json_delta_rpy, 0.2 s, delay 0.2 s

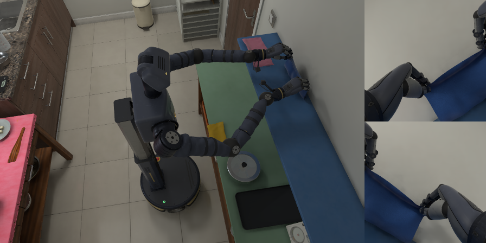R 818 -14 1329, 88 9 -47, 47 9 88, 0, tips 15 39 125, 21 53 126, 4 53 127, -13 47 122, -27 49 109. L 826 188 1330, 87 -15 -47, -45 12 -88, 0, tips 15 -38 126, 21 -53 126, 4 -52 126, -13 -47 122, -28 -49 109. Base. Camera 100 -701 2378, 5 50 -86, 98 -19 -6

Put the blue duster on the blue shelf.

{"right": {"position": {"x": -11.3, "y": 0.6, "z": -8.7}, "rotation": {"roll": 0.2, "pitch": 1.3, "yaw": 0.0}}, "left": {"position": {"x": -11.2, "y": 0.5, "z": -8.7}, "rotation": {"roll": 0.1, "pitch": 1.4, "yaw": 0.0}}}
